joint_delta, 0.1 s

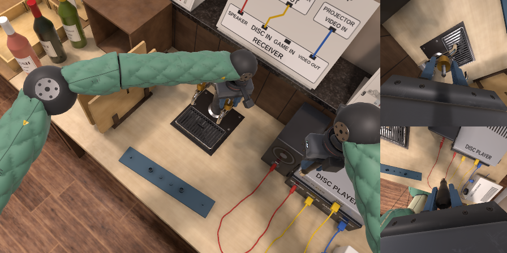R joints -35 106 63 107 111 -111 -156, 603 -536 392, 0 0 -100, 17 -99 0, 26. L joints 112 -9 -110 59 -59 82 86, 838 -308 197, 0 0 -100, -41 91 0, 38. Torso joints 572. Base. Camera 269 -274 1073, 45 7 -89, 27 -96 6

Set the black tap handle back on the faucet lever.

R500500500500500500500474 L515493471498534486773500 B500500500
